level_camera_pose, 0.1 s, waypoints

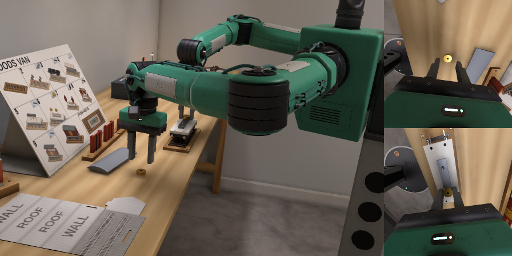R 14 387 1284, 1 100 0, -97 1 22, 24. L -96 412 972, 0 100 1, -95 0 31, 41. Base. Camera 463, 3 32 95, 100 -8 0
R503597571501600500403501522024 L476603493500600501405500531041 B500500500

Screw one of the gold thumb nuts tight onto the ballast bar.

R504596571500600501423500564019
